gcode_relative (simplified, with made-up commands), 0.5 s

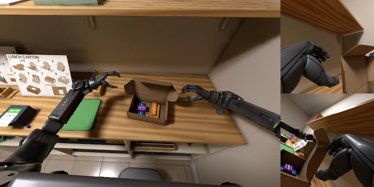R 502 -226 181, 14 80 -59, 27 54 80, 50, tips 13 8 104, 18 71 105, 4 70 105, -11 71 102, -23 73 92. L 562 162 214, 3 -91 -40, -65 29 -71, 50, tips 13 -8 105, 18 -71 105, 3 -71 105, -10 -71 102, -23 -73 92. Base. Head 3 50. Camera 131 4 632, 64 3 -77, 5 -100 0

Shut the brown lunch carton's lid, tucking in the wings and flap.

T1 G91 G1 X-0.2 Y-0.5 Z0.0
T2 G91 G1 X39.0 Y-50.0 Z8.9 A0.7 B-8.6 C-13.2 S50.2
